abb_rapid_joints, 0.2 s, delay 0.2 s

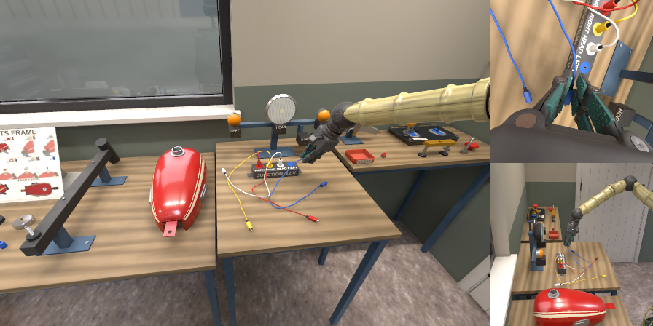R joints 127 39 38 92 -52 -41 106, 878 -239 109, 29 31 -91, 92 16 35, 12. Torso joints 527. Camera 139 1 593, 82 2 -57, 2 -100 0
MoveAbsJ [126.8,38.6,38.0,92.1,-51.7,-41.2,106.0], vmax, fine, tool0;
g_MoveTo 12.5;
Set_torso [527.1];

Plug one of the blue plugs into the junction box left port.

MoveAbsJ [129.7,42.3,31.3,101.8,-50.7,-11.1,127.0], vmax, fine, tool0;
g_MoveTo 0.0;
